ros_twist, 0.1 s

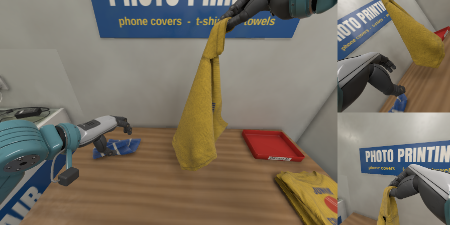R 553 -134 601, 34 74 -58, 90 -8 42, 0, tips 15 38 125, 22 49 125, 4 46 125. L 452 148 302, 36 -22 -91, -78 45 -42, 58, tips 15 -10 124, 21 -83 125, 4 -83 125. Base. Head 0 33. Camera 150 0 604, 84 0 -55, 0 -100 0

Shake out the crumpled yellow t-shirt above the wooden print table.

right_twist: {linear: {x: 0.000, y: 0.000, z: 0.000}, angular: {x: 0.00, y: 0.00, z: 0.00}}
right_gripper: {position: 0.000}
right_thumb: {thumb_x: 0.000, thumb_y: 0.000, thumb_z: 0.000}
right_index: {index_x: 0.000, index_y: 0.000, index_z: 0.000}
right_middle: {middle_x: 0.000, middle_y: 0.000, middle_z: 0.000}
left_twist: {linear: {x: 0.000, y: 0.000, z: 0.000}, angular: {x: 0.00, y: 0.00, z: 0.00}}
left_gripper: {position: 0.058}
left_thumb: {thumb_x: 0.000, thumb_y: 0.000, thumb_z: 0.000}
left_index: {index_x: 0.000, index_y: 0.000, index_z: 0.000}
left_middle: {middle_x: 0.000, middle_y: 0.000, middle_z: 0.000}
cmd_vel: {linear: {x: 0.000, y: 0.000}, angular: {z: 0.00}}
head: {pan: 0.00, tilt: 0.00}
